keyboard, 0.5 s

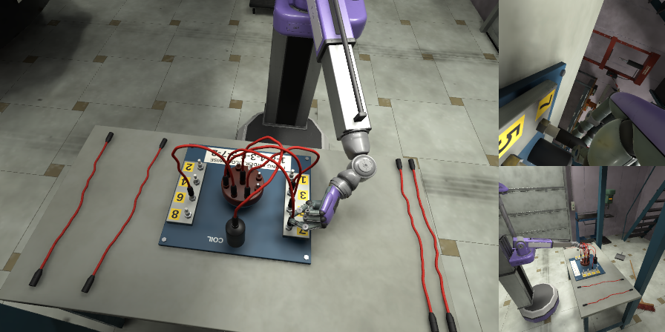R 142 742 346, -94 33 -1, 1 2 -100, 6, tips 12 40 120, 23 61 123, 5 60 123, -8 29 64, -17 31 57. Base. Camera 823, 2 82 57, 100 -2 0

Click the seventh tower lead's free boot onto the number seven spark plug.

> w1 x6 thumb 0 1 -1
